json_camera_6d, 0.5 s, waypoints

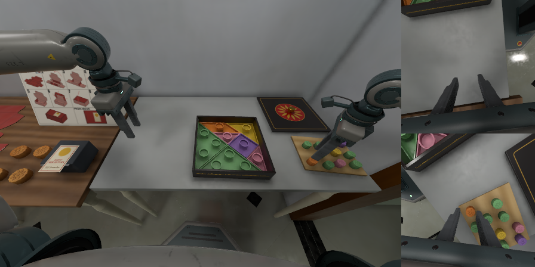R 439 71 499, 2 67 74, 66 -57 49, 40. L -247 -17 492, 0 66 75, -4 75 -66, 49. Base. Camera 1289, 0 -66 -75
{"right": {"position": [0.439, 0.071, 0.499], "rotation": [-0.753, -0.479, 0.451, 0.658, -0.570, 0.492], "gripper": 0.040}, "left": {"position": [-0.247, -0.017, 0.492], "rotation": [0.999, 0.027, -0.025, -0.037, 0.750, -0.660], "gripper": 0.049}, "base": [0.000, 0.000, 0.000]}

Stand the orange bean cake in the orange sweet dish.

{"right": {"position": [0.457, 0.085, 0.515], "rotation": [-0.726, -0.517, 0.454, 0.688, -0.545, 0.480], "gripper": 0.040}, "left": {"position": [-0.247, -0.017, 0.492], "rotation": [0.999, 0.026, -0.025, -0.037, 0.750, -0.660], "gripper": 0.049}, "base": [0.000, 0.000, 0.000]}
